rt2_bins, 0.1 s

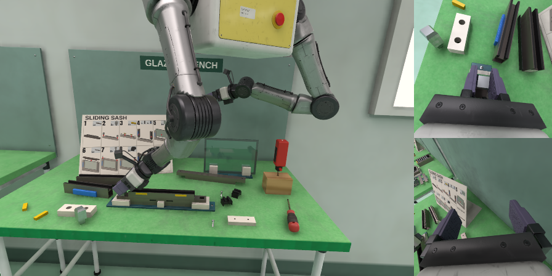R 329 -115 365, 85 40 -34, 42 -91 0, 94. L 172 354 65, 38 66 -64, 87 -50 0, 24. Base. Camera -591 440 455, 84 -48 -26, -49 -87 4

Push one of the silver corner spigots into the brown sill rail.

0 128 128 128 128 128 128 0 128 128 131 128 128 128 255 128 128 128
